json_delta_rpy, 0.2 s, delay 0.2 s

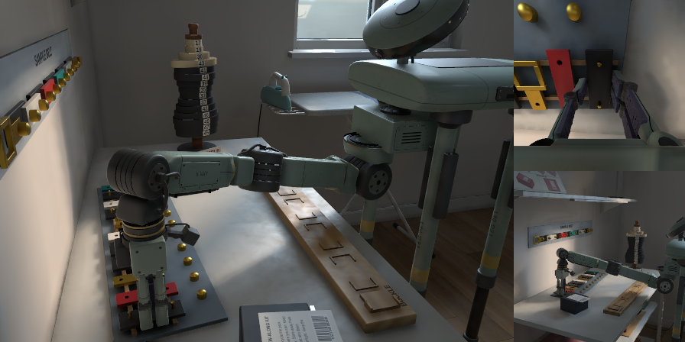R 815 344 34, 0 0 -100, -9 100 0, 40. Base. Camera 809 947 514, -26 -89 -37, -96 27 2

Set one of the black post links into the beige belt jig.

{"arm": {"position": {"x": -9.7, "y": -0.2, "z": 22.3}, "rotation": {"roll": 0.0, "pitch": 0.0, "yaw": -4.0}, "grip": 0.25}}
